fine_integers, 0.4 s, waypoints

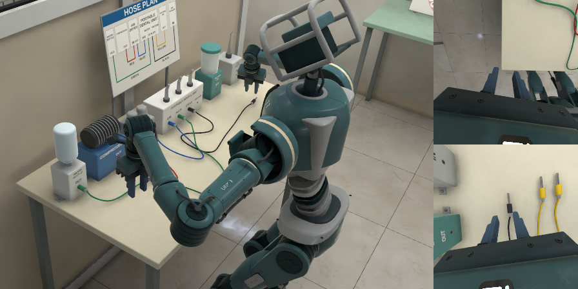R 466 -545 876, 7 -34 -94, -98 -22 0, 31. L 318 401 1025, 4 -2 -100, -19 -98 1, 31. Base. Camera -397 1269 1977, 40 -72 -57, -84 -53 8
46623,-54466,87596,22594,-18051,4004,3050,31785,40069,102549,31122,-3013,678,3053,0,0,0

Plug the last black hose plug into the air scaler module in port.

45971,-55841,86226,21599,-19078,3821,3050,31788,40074,102537,31123,-3014,672,3053,5,2,1
